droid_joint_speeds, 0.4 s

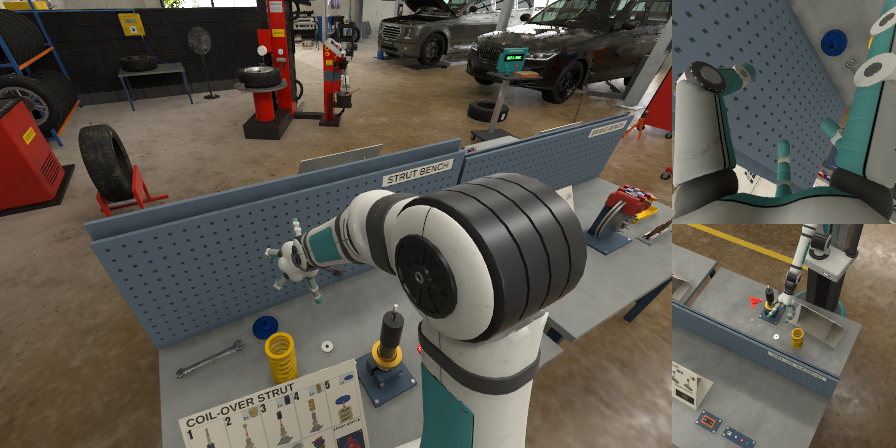R joints -10 8 126 -1 5 -86, 626 102 424, 65 11 -75, -14 99 3, 103, tips 0 -60 147, 113 -37 129, 35 48 147, -35 48 147, -112 -36 130. Torso joints 757. Base. Head -17 37. Camera 26 164 1017, 76 -23 -61, -29 -96 0

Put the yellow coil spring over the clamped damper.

[0.00, -0.01, 0.01, 0.01, 0.00, -0.01, 0.34, 0.000, 0.000, 0.000, 0.000, 0.000, 0.000, 0.000, 0.000, 0.000, 0.000, 0.000, 0.000, 0.000, 0.000, 0.000, 0.000, 0.110, 0.119, -0.001, 0.00, 0.00]
